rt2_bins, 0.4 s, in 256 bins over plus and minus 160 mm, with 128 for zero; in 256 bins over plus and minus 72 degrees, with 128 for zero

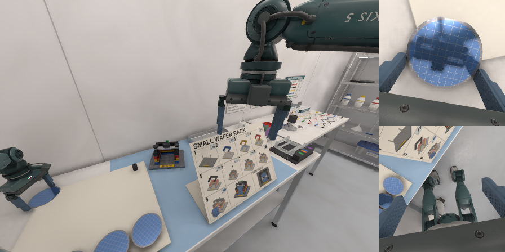R 413 -56 376, 0 0 -100, 0 -100 0, 110. L 334 728 15, 2 -6 -100, -96 -27 0, 99. Base. Camera 119 19 522, 88 19 -44, 21 -98 0

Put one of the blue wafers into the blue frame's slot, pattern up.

0 128 128 128 128 128 128 0 128 128 134 128 128 128 35 128 128 128
